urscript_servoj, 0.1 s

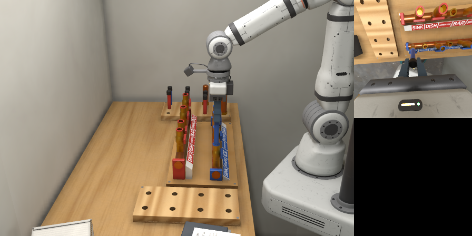R joints -37 -6 127 0 59 4, 326 200 226, 0 0 -100, 54 -84 0, 19. Torso joints 473. Base. Camera -246 1136 749, 55 -71 -43, -80 -61 -2
servoj([-0.6432, -0.1074, 2.2128, 0.0007, 1.0339, 0.0778])
rq_move(211)
set_torso([0.473])
set_base([0.000, 0.000, 0.0000])

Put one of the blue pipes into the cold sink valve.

servoj([-0.6430, -0.0941, 2.2333, 0.0007, 1.0002, 0.0776])
rq_move(255)
set_base([0.000, 0.000, 0.0001])
